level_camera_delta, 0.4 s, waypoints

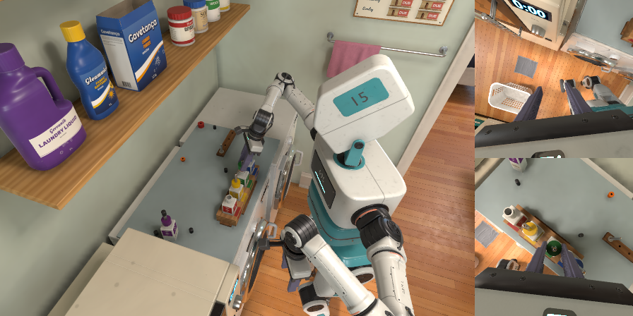R 8 948 901, -30 95 -5, -18 0 98, 36. L 141 882 376, 0 100 0, -14 0 99, 60. Base. Camera 1121, -1 71 71, 100 1 0

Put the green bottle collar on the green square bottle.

R500504499500500500464 L500500500 B500500500
